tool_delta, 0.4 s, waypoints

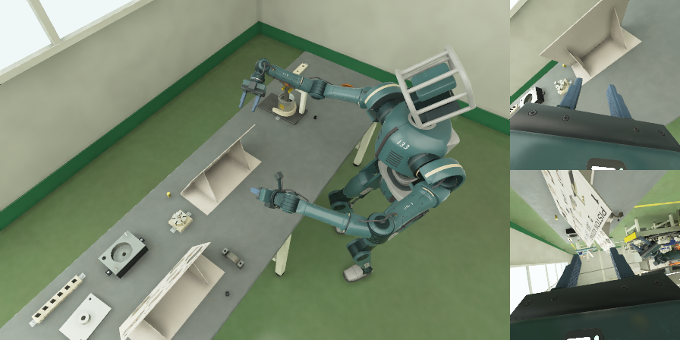R -48 1063 1135, -34 51 -79, 92 1 -39, 54. L 4 1116 706, -52 60 62, 82 54 17, 46. Base. Camera 1409, -1 81 59, 100 1 0

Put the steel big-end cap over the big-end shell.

R501500498500500500500 L502500500500500500500 B524527528
